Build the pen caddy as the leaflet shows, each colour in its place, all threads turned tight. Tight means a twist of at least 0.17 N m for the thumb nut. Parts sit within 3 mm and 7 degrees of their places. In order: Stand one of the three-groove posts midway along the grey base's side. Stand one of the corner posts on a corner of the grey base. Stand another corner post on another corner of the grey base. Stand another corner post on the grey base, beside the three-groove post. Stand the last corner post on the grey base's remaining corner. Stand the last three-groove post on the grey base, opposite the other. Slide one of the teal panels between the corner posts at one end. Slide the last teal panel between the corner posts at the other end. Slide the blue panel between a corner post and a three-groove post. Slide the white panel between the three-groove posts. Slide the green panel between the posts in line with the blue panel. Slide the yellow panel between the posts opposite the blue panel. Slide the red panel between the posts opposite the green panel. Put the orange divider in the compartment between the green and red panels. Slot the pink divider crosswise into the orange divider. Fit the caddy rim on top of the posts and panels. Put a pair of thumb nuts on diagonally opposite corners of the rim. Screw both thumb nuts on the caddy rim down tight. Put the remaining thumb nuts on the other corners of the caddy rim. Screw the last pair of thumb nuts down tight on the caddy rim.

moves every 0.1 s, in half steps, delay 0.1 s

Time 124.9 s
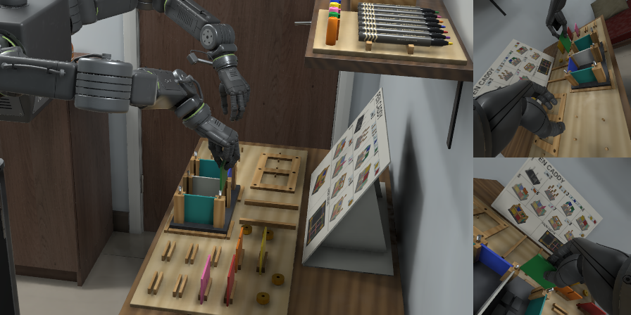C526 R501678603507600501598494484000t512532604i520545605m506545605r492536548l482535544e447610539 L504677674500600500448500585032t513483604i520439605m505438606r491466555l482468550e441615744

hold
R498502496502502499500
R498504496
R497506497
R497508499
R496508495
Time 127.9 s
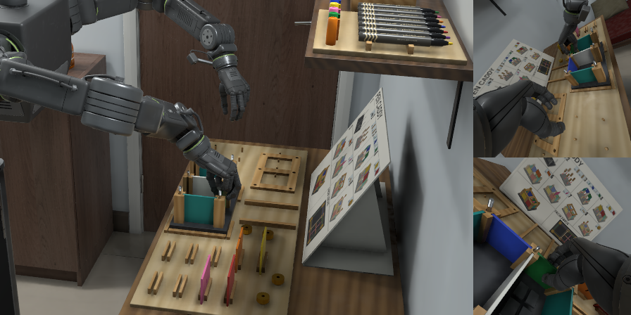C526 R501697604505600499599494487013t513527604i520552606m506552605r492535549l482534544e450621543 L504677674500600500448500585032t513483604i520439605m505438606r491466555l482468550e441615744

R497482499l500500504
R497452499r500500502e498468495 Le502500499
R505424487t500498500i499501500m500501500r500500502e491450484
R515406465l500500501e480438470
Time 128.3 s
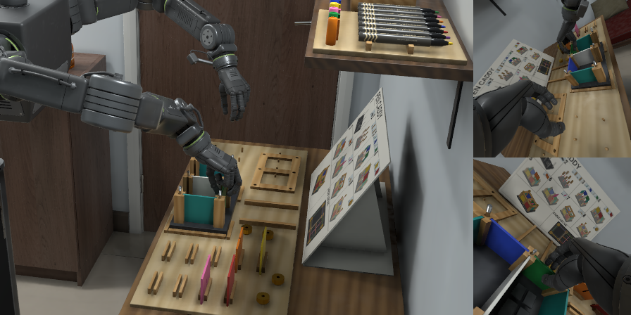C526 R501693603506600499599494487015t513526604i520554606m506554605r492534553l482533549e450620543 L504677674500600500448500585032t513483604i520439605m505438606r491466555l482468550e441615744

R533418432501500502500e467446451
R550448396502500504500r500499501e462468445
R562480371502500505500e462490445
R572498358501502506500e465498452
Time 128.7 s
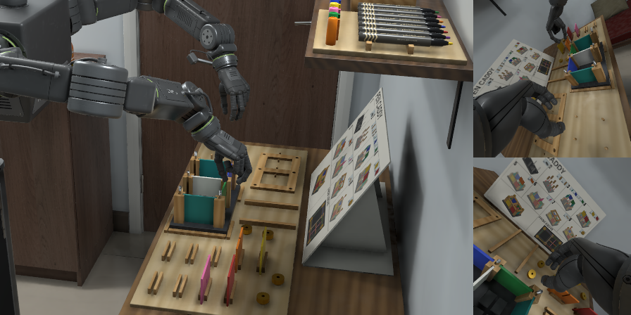C526 R507681592504600499599496487018t513524604i520554606m506554605r492534555l482533550e445611536 L504677674500600500448500585032t513483604i520439605m505438606r491466555l482468550e441616744

R573508355
R571516356500502504500
R559530379
R541548416501500502500
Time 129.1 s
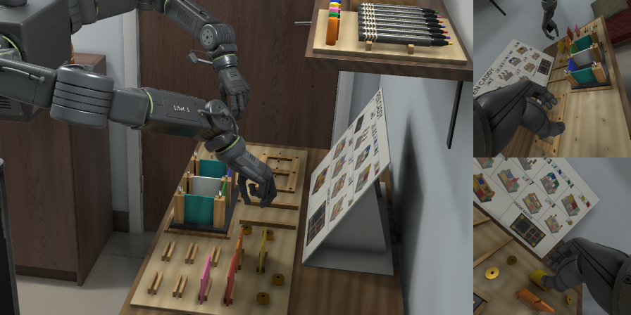C526 R519683569500600500599500486018t513524604i520554606m506554605r492534555l482533550e440611529 L504677674500600500448500585032t513483604i520439605m505438606r491466555l482468550e441616744

R521548453
R506536480
hold
hold
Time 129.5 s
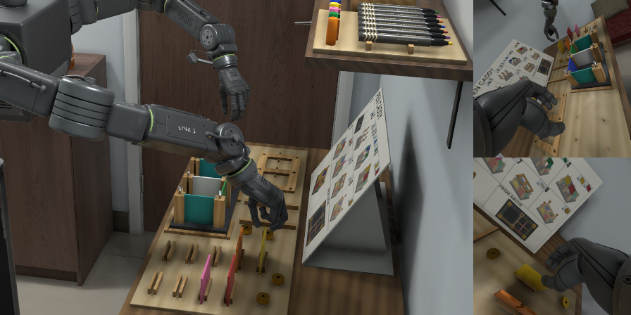C526 R524690561500600500599500486018t513524604i520554606m506554605r492534555l482533550e440616528 L504677674500600500448500585032t513483604i520439605m505438606r491466555l482468550e441616744

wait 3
R498498501
R499498503
hold
hold
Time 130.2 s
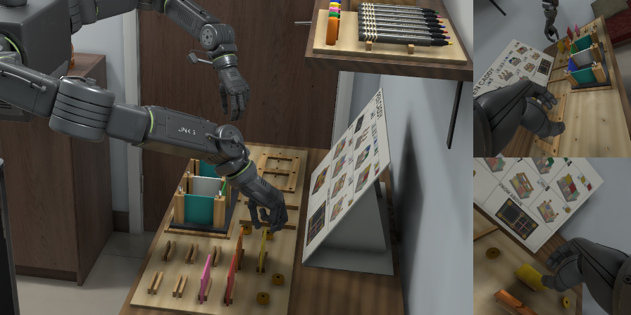C526 R524691561500600500599500486018t513524604i520554606m506554605r492534555l482533550e440617528 L504677674500600500448500585032t513483604i520439605m505438606r491466555l482468550e441616744

hold
hold
R493520499e504508505
R492542497t500502500i500496500m500497500e507518510
R493556499t500505500i500494500m500495500
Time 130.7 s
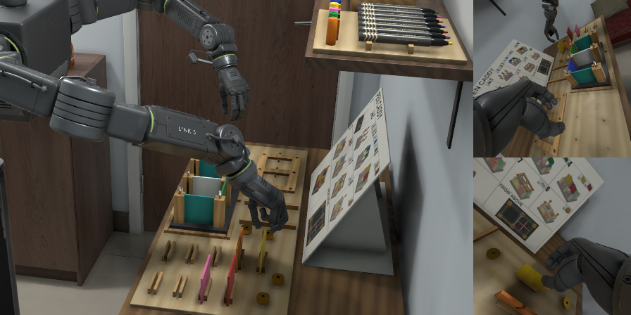C526 R524691561500600500599500486018t513524604i520554606m506554605r492534555l482533550e440617528 L504677674500600500448500585032t513483604i520439605m505438606r491466555l482468550e441616744

R495558498i500494500m500494500
R496540500t500504500i500494500m500494500
R496522500t500504500i500494500m500494500
Rt500504500i500494499m500494499
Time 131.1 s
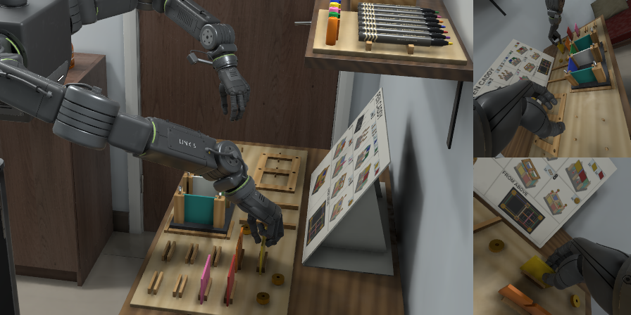C526 R523700561500600500599500486007t513529604i520548606m506548606r492534555l482533550e441621530 L504677674500600500448500585032t513483604i520439605m505438606r491466555l482468550e441616744

Rt500504500
Rt500502499m499499499
Rt501508497i499496498m499498498r500500499l500500499
R497484499t501512496i499494498m499496498r500500497l501500498
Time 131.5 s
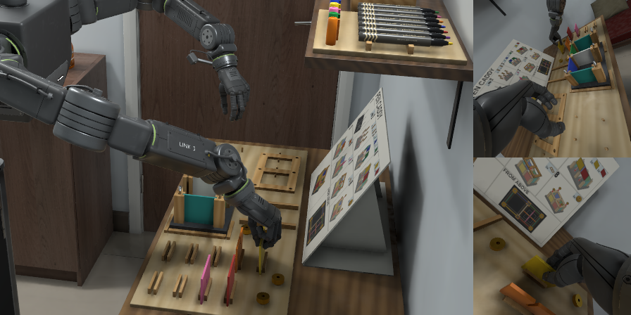C526 R523701561500600500599500486001t513530605i520544606m506544605r492534555l482533550e441622530 L504677674500600500448500585032t513483604i520439605m505438606r491466555l482468550e441616744

R497454499t501510496i499495498
R497414499t501509497l501500498
R498378501t501508497r500500498l500500498e484434485
R487364515r500500498e483424488
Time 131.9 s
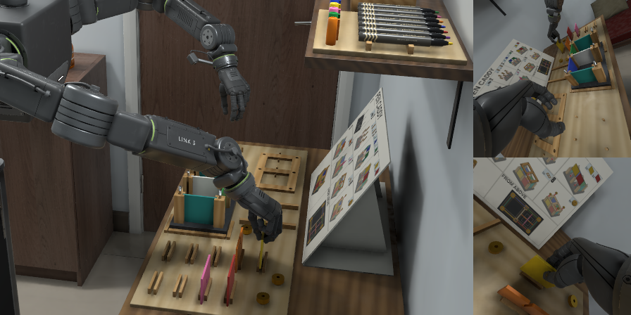C526 R523695561500600500599500486000t513531604i520543605m505544605r492533553l483533548e440619529 L504677674500600500448500585032t513483604i520439605m505438606r491466555l482468550e441616744

R471370544r500500498l500500498
R451400577t501508498r500500498
R436440606500500500500r500500498l500501498
R423472625499500498500r500501498
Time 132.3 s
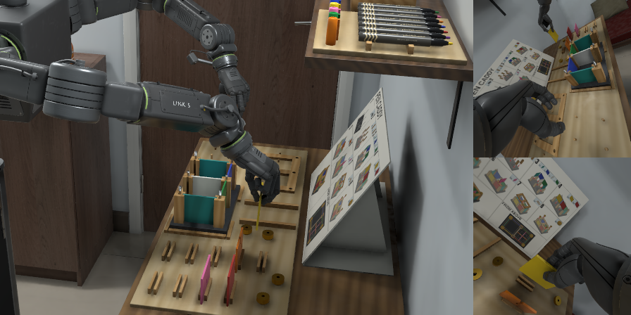C526 R520675567500600500599500486000t513531604i520543605m505544605r492533550l482533545e438608527 L504677674500600500448500585032t513483604i520439605m505438606r491466555l482468550e441616744

R418490634m500497498e528482538
R414498640e536482550
R414500640501500497500e543488562
R414500640r499501499l500501499e546486573
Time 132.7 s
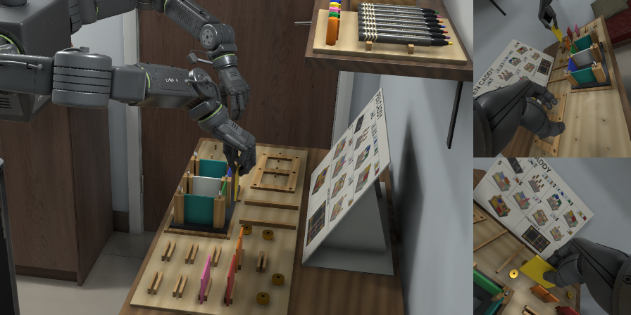C526 R507671587502600499599498486000t513531604i520543605m505544605r492534548l482534544e441604532 L504677674500600500448500585032t513483604i520439605m505438606r491466555l482468550e441616744

R413498638e548466597
R413498638e544440621
R414500635499500498500e537430639
R424504618e528450630
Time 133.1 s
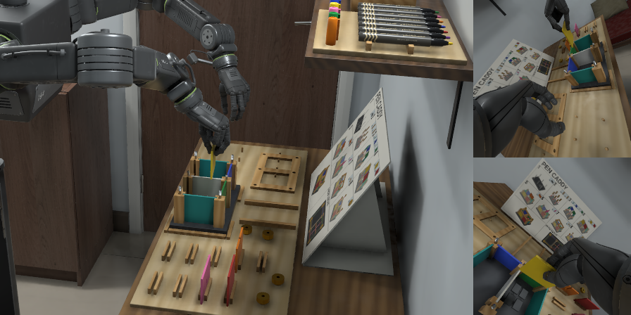C526 R494671610503600500599497486000t513531604i520543605m505545605r491535548l482535543e449599546 L504677674500600500448500585032t513483604i520439605m505438606r491466555l482468550e441616744

R440510591e521478600
R459512560
hold
hold
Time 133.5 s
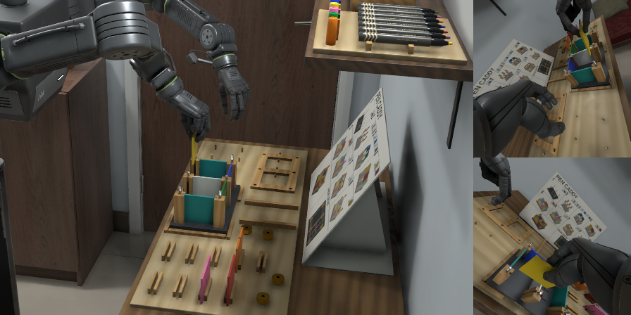C526 R483673627504600499599496486000t513531604i520543605m505545605r491535548l482535543e453593564 L504677674500600500448500585032t513483604i520439605m505438606r491466555l482468550e441615744

hold
hold
hold
R498516496508504499500
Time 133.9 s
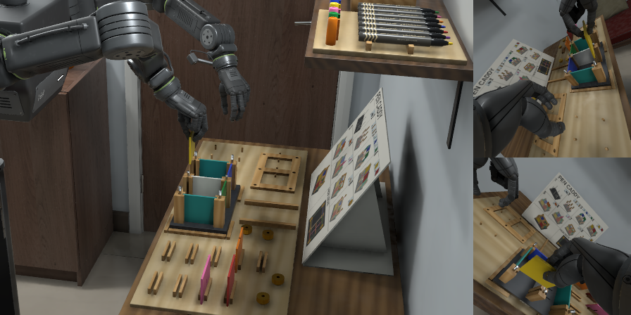C526 R482673629503600499599497486000t513531604i520543605m505545605r491535548l482535543e453593566 L504677674500600500448500585032t513483604i520439605m505438606r491466555l482468550e441615744

R497530493514510498500
R496530491
R498518495508506499500
hold
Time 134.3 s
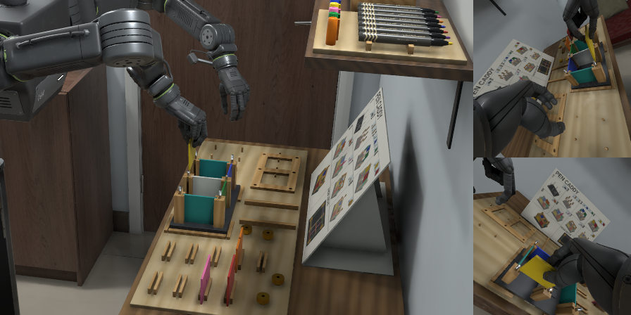C526 R482677628504600505598497482000t513531604i520543605m505545605r491535548l482535543e454596565 L504677674500600500448500585032t513483604i520439605m505438606r491466555l482468550e441615744

R497500499
hold
hold
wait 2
R498498495
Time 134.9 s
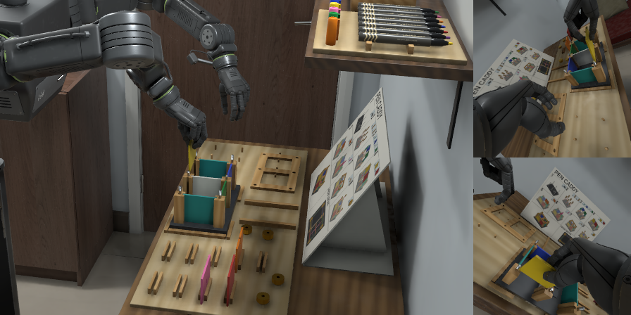C526 R482678628504600506598497481000t513531604i520543605m505545605r491535548l482535543e454597564 L504677674500600500448500585032t513483604i520439605m505438606r491466555l482468550e441615744

hold
hold
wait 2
R497500499
R499504498
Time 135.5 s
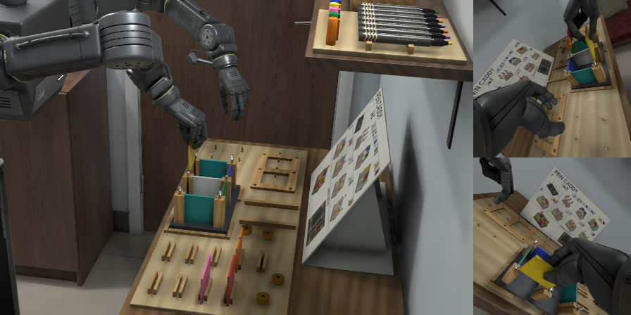C526 R482678628504600506598497481000t513531604i520543605m505545605r491535548l482535543e454597564 L504677674500600500448500585032t513483604i520439605m505438606r491466555l482468550e441615744

R499506498
R499508498
R497508497t502509497m500497499r500501500
R497508493
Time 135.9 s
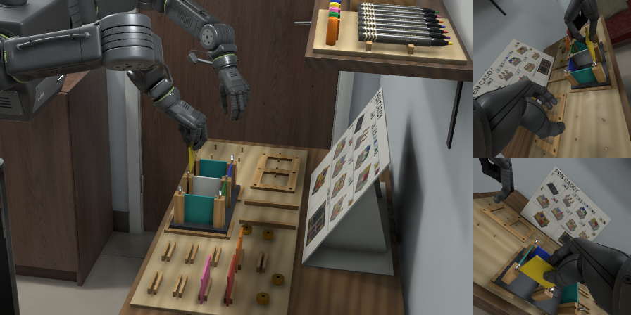C526 R483679628504600506598497481000t513531604i520543605m505545605r491535548l482535543e454598564 L504677674500600500448500585032t513483604i520439605m505438606r491466555l482468550e441615744

R496506495498500501500
R497506499492500501500
R498506505489500500500
R499506507489498500500e503496531
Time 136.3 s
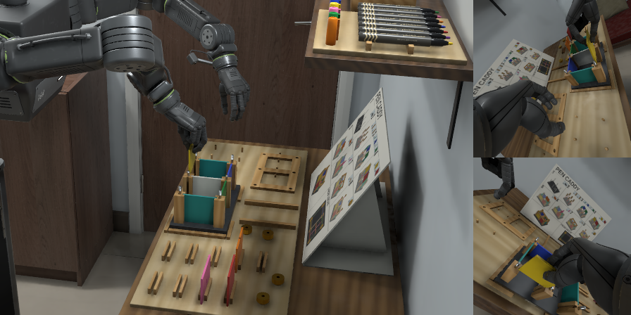C526 R482680628504600503598497481000t513532604i520543605m506545605r491536548l482535543e455599564 L504677674500600500448500585032t513483604i520439605m505438606r491466555l482468550e441615744

R498506505492500501500
hold
hold
hold
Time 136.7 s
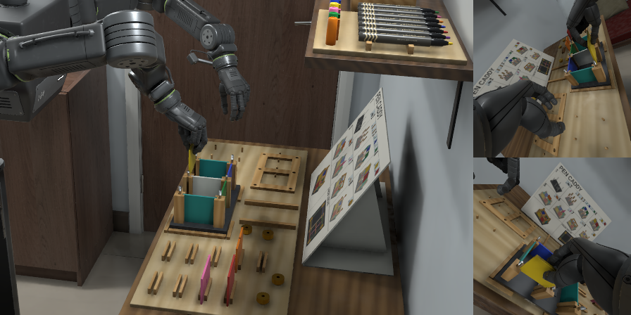C526 R482681629503600499598497481000t513532604i520543605m506545605r491536548l482535543e455598568 L504677674500600500448500585032t513483604i520439605m505438606r491466555l482468550e441616744

hold
hold
R497520499499500498500
R497540499
R497558499497502499500
